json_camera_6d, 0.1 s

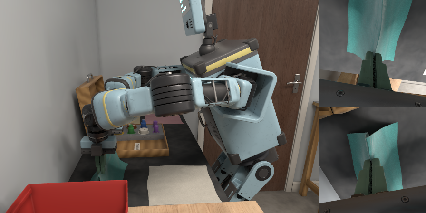R -207 175 946, -1 96 29, 100 1 2, 2. L -205 221 792, 0 96 28, 100 0 1, 2. Base. Camera 1332, 0 -96 -28
{"right": {"position": [-0.207, 0.175, 0.946], "rotation": [-0.017, -0.288, 0.958, 1.000, 0.005, 0.019], "gripper": 0.002}, "left": {"position": [-0.205, 0.221, 0.792], "rotation": [-0.009, -0.284, 0.959, 1.000, -0.001, 0.010], "gripper": 0.002}, "base": [0.000, 0.000, 0.000]}

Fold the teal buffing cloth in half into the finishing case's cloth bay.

{"right": {"position": [-0.207, 0.151, 0.937], "rotation": [-0.016, -0.288, 0.957, 1.000, 0.004, 0.018], "gripper": 0.002}, "left": {"position": [-0.205, 0.197, 0.785], "rotation": [-0.014, -0.285, 0.958, 1.000, -0.006, 0.013], "gripper": 0.002}, "base": [0.000, 0.000, 0.000]}
